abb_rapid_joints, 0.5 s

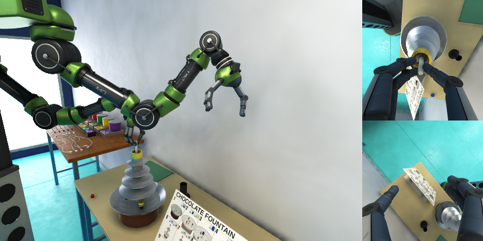R joints 75 52 93 -19 -108 147, 138 -827 668, -52 -4 -85, -38 91 19, 97, tips 0 -58 146, 12 56 147, -12 56 147. L joints -73 41 71 -28 -84 -135, 313 -392 426, -3 0 -100, 91 -41 -3, 8, tips 0 8 145, 12 -20 146, -12 -12 146. Torso joints 800. Base. Camera -513 -872 810, 92 28 -28, 29 -96 2
T_ROB_R: MoveAbsJ [74.6,51.5,93.0,-19.0,-107.8,147.3], vmax, fine, tool0;
T_ROB_R: g_MoveTo 96.9;
T_ROB_R: Set_thumb [0.0,-57.6,145.7];
T_ROB_R: Set_index [11.5,56.4,146.9];
T_ROB_R: Set_middle [-11.5,56.2,146.6];
T_ROB_L: MoveAbsJ [-73.2,40.6,71.0,-27.5,-84.3,-134.8], vmax, fine, tool0;
T_ROB_L: g_MoveTo 7.5;
T_ROB_L: Set_thumb [0.0,8.2,145.1];
T_ROB_L: Set_index [11.5,-20.4,146.2];
T_ROB_L: Set_middle [-11.5,-12.5,145.7];
Set_torso [799.9];
Set_base [0.0,0.0,0.0];

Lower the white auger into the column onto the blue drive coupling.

T_ROB_R: Set_thumb [0.0,-58.6,145.6];
T_ROB_R: Set_index [11.5,56.9,146.9];
T_ROB_R: Set_middle [-11.5,57.1,146.9];
T_ROB_L: MoveAbsJ [-73.1,39.4,68.5,-27.8,-80.7,-133.0], vmax, fine, tool0;
T_ROB_L: g_MoveTo 0.0;
T_ROB_L: Set_thumb [0.0,0.7,141.8];
T_ROB_L: Set_index [11.5,-20.7,146.3];
T_ROB_L: Set_middle [-11.5,-2.2,141.6];
Set_base [-0.2,0.1,0.0];
